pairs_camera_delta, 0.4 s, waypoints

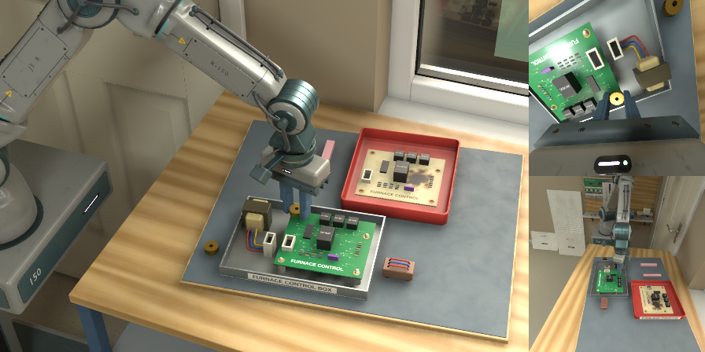R 56 57 1532, 5 74 67, -83 -34 45, 24. Base. Camera 1122, -5 -74 -67

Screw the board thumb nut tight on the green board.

position x=+0 y=+1 z=+1 rotation rx=+2.7 ry=+37.3 rz=+33.5 grip=-7 | base forward=+0 left=+0 turn_left=+0.0
